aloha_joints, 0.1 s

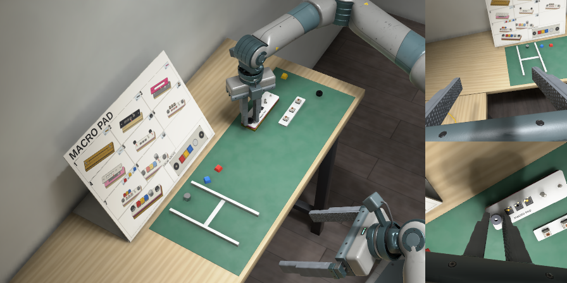R joints 89 66 -86 104 -90 93 113, 564 -435 36, 0 0 -100, -96 -27 0, 24. L joints 89 50 -45 139 -102 88 48, 534 153 320, 69 -43 -58, -57 -82 -7, 128. Torso joints 566. Base. Camera 721 806 1423, -2 -64 -76, -100 8 -4
[1.552, 0.879, -0.783, 2.421, -1.781, 1.540, 0.841, 1.00, 1.555, 1.152, -1.500, 1.818, -1.566, 1.620, 1.968, 0.19, 0.566, 0.000, 0.000, 0.000]

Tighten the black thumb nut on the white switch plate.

[1.551, 0.879, -0.783, 2.420, -1.781, 1.539, 0.841, 1.00, 1.556, 1.151, -1.499, 1.817, -1.564, 1.621, 1.966, 0.24, 0.566, 0.000, 0.000, 0.000]
